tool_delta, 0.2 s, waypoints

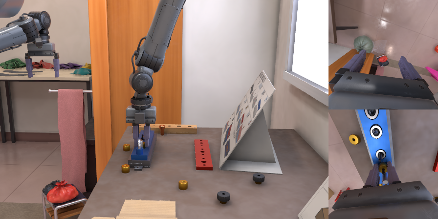R -76 405 1129, 0 100 -1, 100 0 -6, 25. L -481 217 1406, 0 100 0, -100 0 -5, 94. Base. Camera 466, 0 25 97, 100 0 0

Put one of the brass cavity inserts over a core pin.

R500500501500500500511 L500500500 B500500500
